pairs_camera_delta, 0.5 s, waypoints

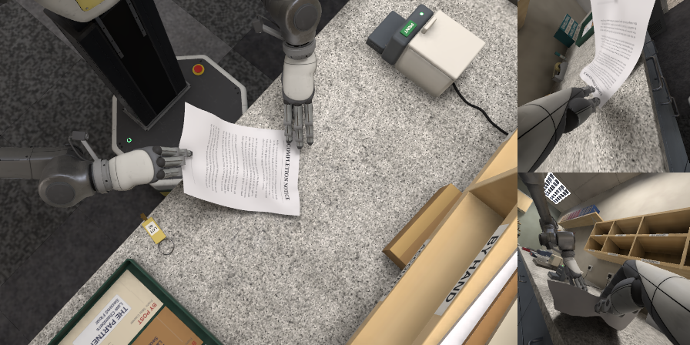R -152 -34 869, 68 -12 72, 71 -12 -69, 0, tips 17 44 136, 19 56 136, 7 48 68, -11 47 60. L 97 -173 985, 26 11 96, 9 -99 9, 40, tips 30 -105 101, 29 -155 104, 5 -166 110, -19 -157 105. Camera 953, -1 -23 -97

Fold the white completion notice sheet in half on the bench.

R: position x=+0 y=+0 z=+0 rotation rx=+0.0 ry=+0.1 rz=+0.0 grip=+1 thumb thumb_x=+2 thumb_y=+17 thumb_z=-6 index index_x=+1 index_y=-15 index_z=-6 middle middle_x=+0 middle_y=+0 middle_z=+0 | L: position x=-6 y=+18 z=+26 grip=-1 thumb thumb_x=+0 thumb_y=+0 thumb_z=-1 index index_x=+0 index_y=+0 index_z=+0 middle middle_x=+1 middle_y=+1 middle_z=+1
